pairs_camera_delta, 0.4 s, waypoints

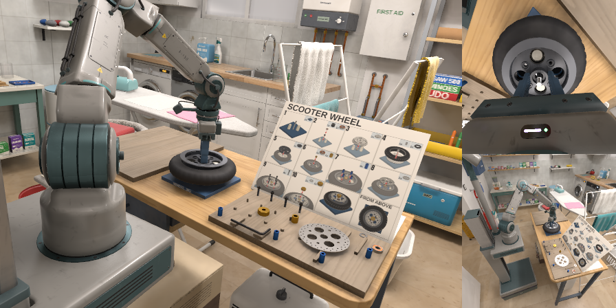R -84 7 1083, -10 93 35, -14 -36 92, 37. Base. Camera 482, 10 -93 -35

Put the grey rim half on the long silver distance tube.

position x=-1 y=+1 z=+0 rotation rx=+0.1 ry=-0.2 rz=-0.1 grip=-10 | base forward=+0 left=+0 turn_left=+0.0
